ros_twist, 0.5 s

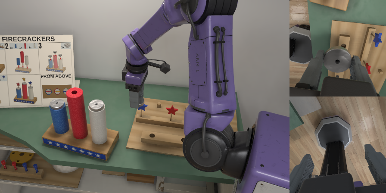R 325 -108 362, 0 0 -100, 0 -100 0, 94. L 340 519 227, 0 -1 -100, 99 12 0, 49. Base. Camera -399 226 894, 73 26 -64, 36 -93 3

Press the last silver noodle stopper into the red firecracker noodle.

right_twist: {linear: {x: 0.000, y: 0.000, z: 0.000}, angular: {x: 0.00, y: 0.00, z: 0.00}}
right_gripper: {position: 0.094}
left_twist: {linear: {x: -0.064, y: 0.200, z: 0.094}, angular: {x: 0.00, y: -0.01, z: -0.06}}
left_gripper: {position: 0.039}
cmd_vel: {linear: {x: 0.000, y: 0.000}, angular: {z: 0.000}}
